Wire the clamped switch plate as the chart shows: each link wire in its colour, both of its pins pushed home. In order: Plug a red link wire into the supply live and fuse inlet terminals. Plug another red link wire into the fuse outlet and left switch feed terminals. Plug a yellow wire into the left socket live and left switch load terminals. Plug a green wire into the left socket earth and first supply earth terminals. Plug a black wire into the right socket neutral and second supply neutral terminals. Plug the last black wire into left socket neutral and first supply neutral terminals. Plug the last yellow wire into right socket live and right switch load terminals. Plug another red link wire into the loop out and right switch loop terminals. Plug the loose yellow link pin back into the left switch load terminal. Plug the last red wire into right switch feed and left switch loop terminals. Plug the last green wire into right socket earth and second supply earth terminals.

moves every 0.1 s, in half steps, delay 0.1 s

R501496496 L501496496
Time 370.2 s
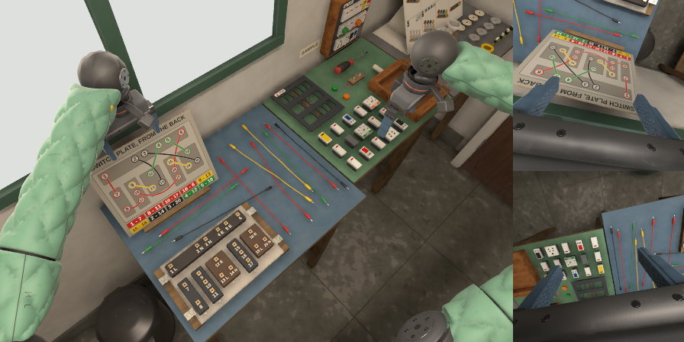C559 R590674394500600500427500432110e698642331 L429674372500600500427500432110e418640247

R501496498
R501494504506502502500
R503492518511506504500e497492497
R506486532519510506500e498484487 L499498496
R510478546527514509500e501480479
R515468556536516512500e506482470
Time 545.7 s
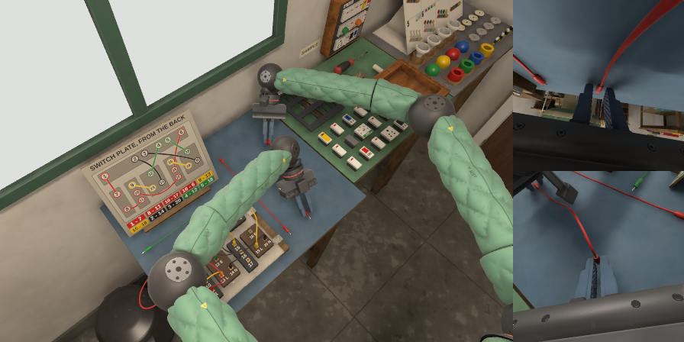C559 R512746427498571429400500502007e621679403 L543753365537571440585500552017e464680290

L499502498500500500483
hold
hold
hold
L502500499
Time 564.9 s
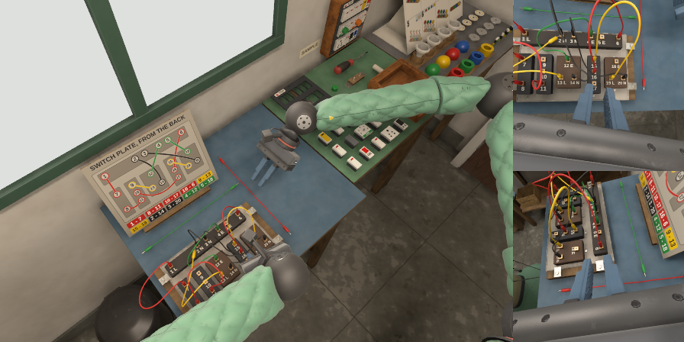C559 R503716372447568449431500572017e658659403 L500711318480587544591501540017e430626205

R509488492494508505500 L475458494477564493500e490510436
R507492490494508506500 L468462494478568495500e492514451
R506492487496510507500 L466466494480568498500
R504494487496510507500 L464468495481570500500
R502494486496508507500 L466472496482570505500
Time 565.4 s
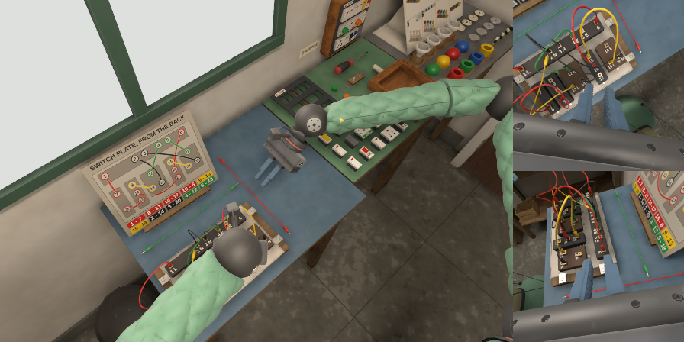C559 R505714369439562451437500578017e663661403 L492701317505595530598500482017e428630192

R504498487494506506500 L466478496483568507500
R504496487494506506500 L467480498483568507500e496512526
R505496485496506507500 L467482498484568510500e499506531
R505494485496506507500 L468482501486570512500e500504535
R505494485496506507500 L468486501488570513500e501506538
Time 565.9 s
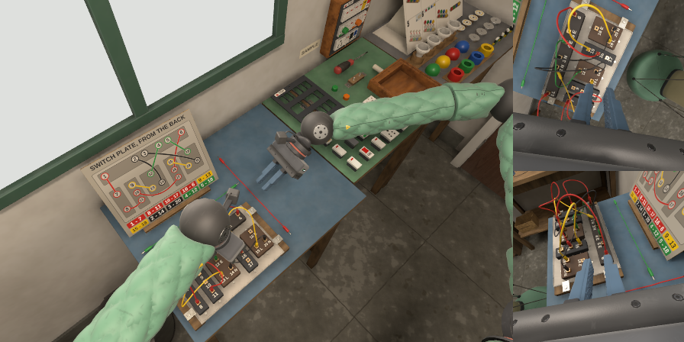C559 R505714366433556452442500581017e667663402 L483697317511599511571500429017e427632196

R505492485494504506500 L470488503490568514500e501506538
R504492487496502507500 L472490504493566517500e501506538
R506494487495502509500 L471492506495568517500e500506534
R507492485495502509500 L471494506495568517500e503502532
R507492485493502508500 L471498506497566518500e503502526
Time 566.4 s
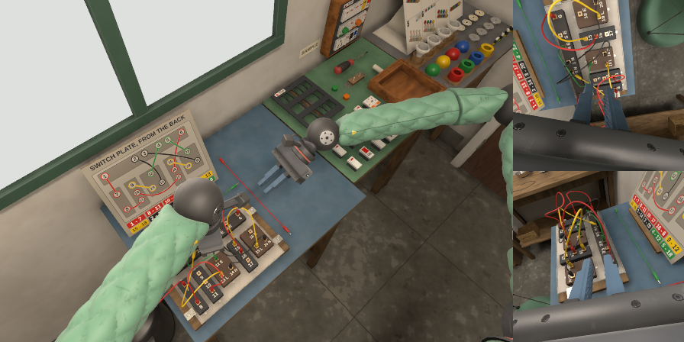C559 R507713363428549451444500583017e671667402 L476695319500600500518500402017e427632202

R506490487493502508500 L473498506500566521500
R506490487493502508500 L473502506502568520500
R505490485495500509500 L473502506504568520500
R505490483495498511500 L471506506507568519500e494516494
R505490485493498510500 L473508506509568517500e492518485
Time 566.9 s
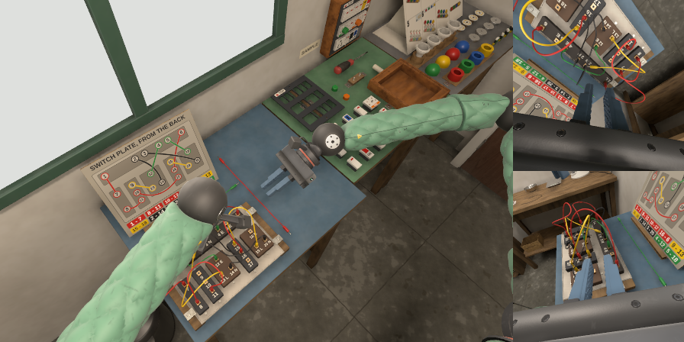C559 R508711360424541449444500583017e675673402 L469696322484598507459500409017e427633202

R505490485493498510500 L475512505510566516500e490526478
R505492485493498510500 L475516505512568514500e488536471
R505492483493498510500 L475520505513568512500
R505490483493498510500 L479524502515566511500
R505492483493496510500 L481530500518568510500
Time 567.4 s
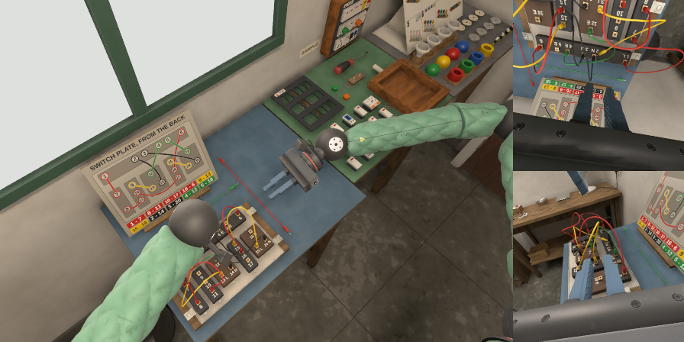C559 R510709357422530446443500582017e678681401 L462701324483594528415500448017e424642191

R505494485493496510500 L484530499519566508500e487554448
R504494489495496509500 L486530498517564505500e490550451
R504494489496498507500 L489528496516558503500
R503494490496498505500 L490524497512548502500
R502496492496498505500 L494518498510536501500
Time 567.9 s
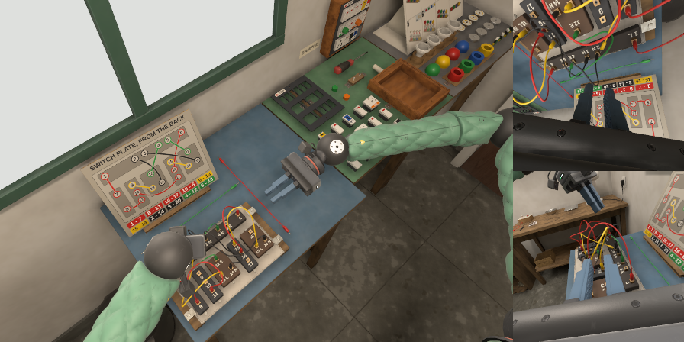C559 R510708354421522442441500581017e679688400 L459709324499589546400500498017e421654178

L498508499506520500500
hold
hold
hold
hold
L503500497502500501500
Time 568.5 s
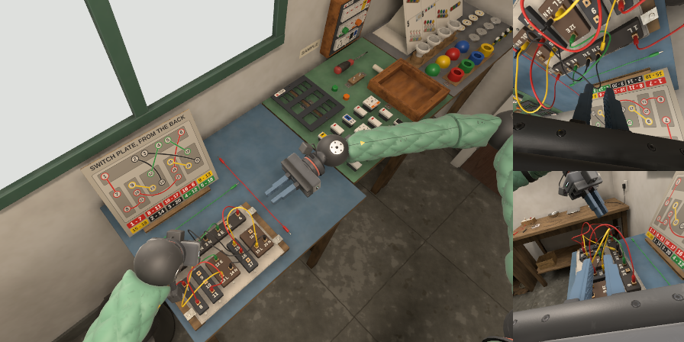C559 R510708354422521442440500580017e679690400 L458710324503587549400500507017e421656176

L511508493508494500500
L518518489515490498500
L521528486515492498500
L523538486e498520499
L522550488e497518510
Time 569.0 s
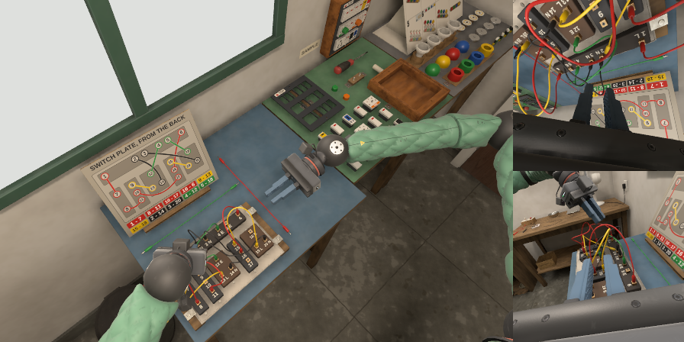C559 R510708354422521442440500580017e679690400 L462717321501583556400500502017e421660171

R501498498 L519554491
L512556495
L508556502
L502550513
L497542518
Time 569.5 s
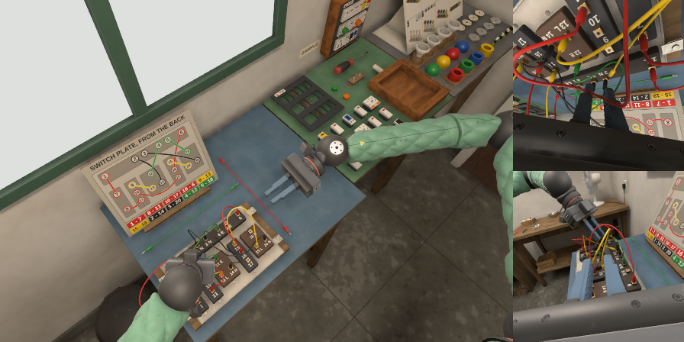C559 R510708354422521442440500580017e679690400 L465731322501583556400500502017e420666174

L488532519
L479526514e497508522
L474516509
L479510506
L487506502
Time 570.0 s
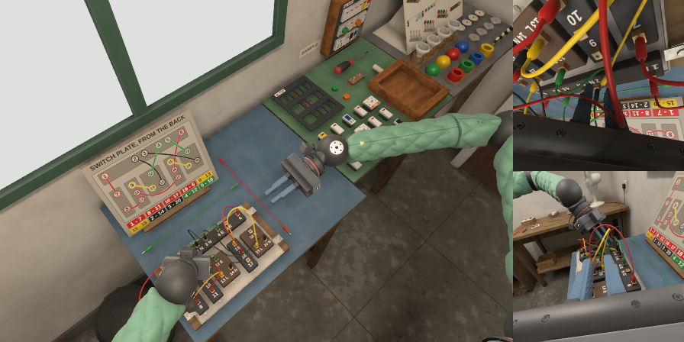C559 R510708354422521442440500580017e679690400 L460738326501583556400500502017e420668177

L493504502
hold
hold
hold
hold
L500506500502506501500
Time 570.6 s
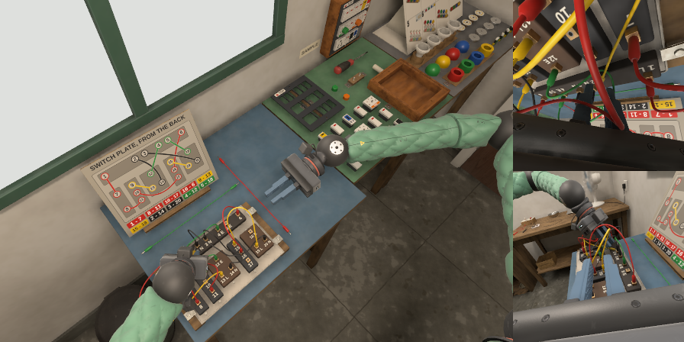C559 R510708354422521442440500580017e679690400 L459739326501583556400500502017e419669177

L499514504506510500500
L499518504508508500500
L499516502508502500500
L501512502504500499500
L502508501502500499491
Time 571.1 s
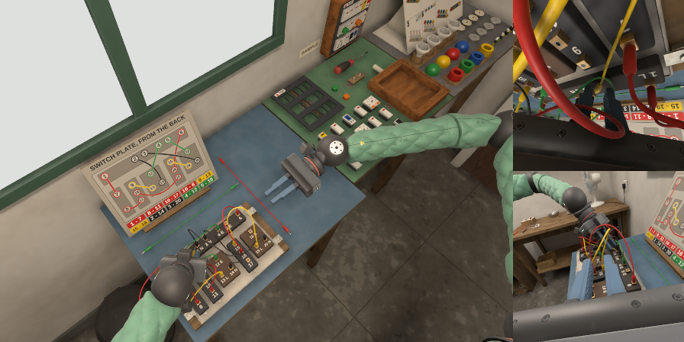C559 R510708354422521442440500580017e679690400 L459743327504580560400500507017e419672176

L502502501500500500491
L502502501500500500491
L502502501500500500493
L501500498
hold
hold
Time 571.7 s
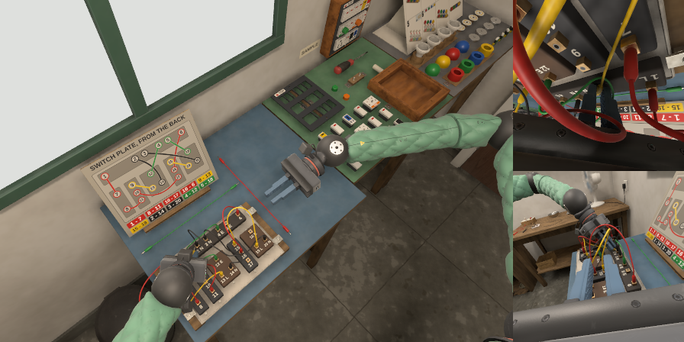C559 R510708354422521442440500580017e679690400 L459743327504580560400500507008e419672176

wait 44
L501492496
L502482492498500499500
L503466484494500500500
L507456477487500500500
L508444475476500503500e501454523
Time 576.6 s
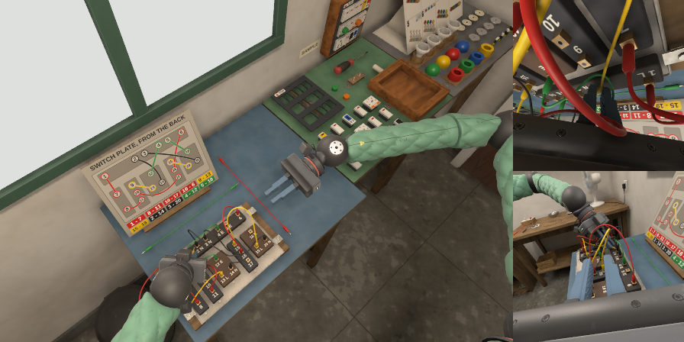C559 R510708354422521442440500580017e679690400 L459739325504581558400500507008e420669174

L507442477466498502500e502442547
L505444483456488501500e502434568
L500454485449478501500
L499464491448468499500
L498476493455466497500
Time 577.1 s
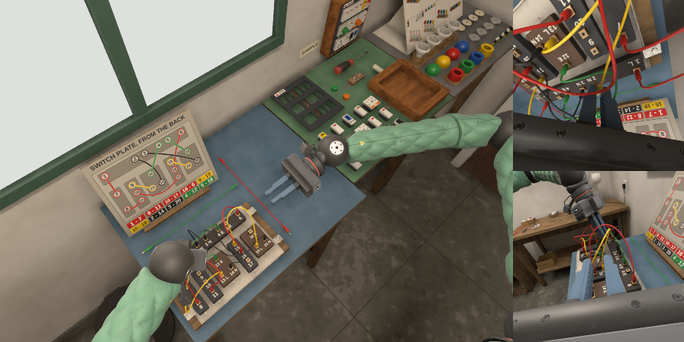C559 R510708354422521442440500580017e679690400 L459727321499596527400500497008e421654189

L499486496471476498500
hold
L499496496
hold
L499498498498498499500
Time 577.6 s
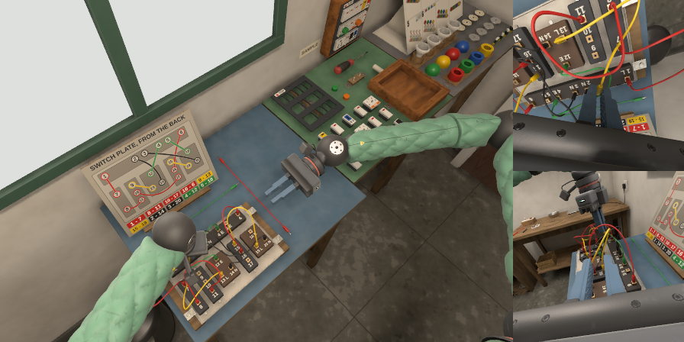C559 R510708354422521442440500580017e679690400 L459724320498599510401500483008e422650195

L501498498492488498500
L501500498484476497500
L501500496475464492500e507488552
L502500494470454489500
L503498490467448484500
